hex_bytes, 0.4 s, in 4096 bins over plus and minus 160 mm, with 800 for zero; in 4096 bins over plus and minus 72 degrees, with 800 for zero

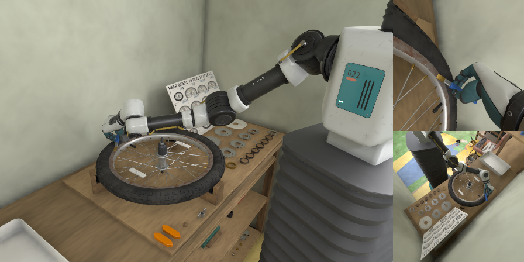R -308 559 1022, 3 82 57, -100 0 4, 9, tips 15 33 124, 24 56 126, 7 57 125, -10 43 56, -22 42 51. Base. Camera 1477, 2 45 89, 100 -4 0

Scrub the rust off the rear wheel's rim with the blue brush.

5E16A3989906807977FFF800800800800800800800800800800800800800800800800800800
